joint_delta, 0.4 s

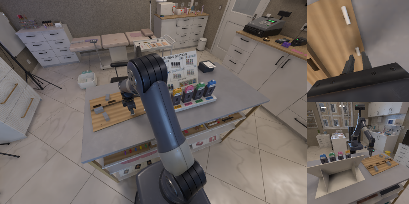R joints -13 45 81 0 53 97, 537 115 938, 0 0 -100, -99 -11 0, 25. Torso joints 551. Base. Head -18 48. Camera 17 129 1575, 64 -21 -74, -32 -95 0

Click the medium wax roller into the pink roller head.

R503500501501497497500 B500500500
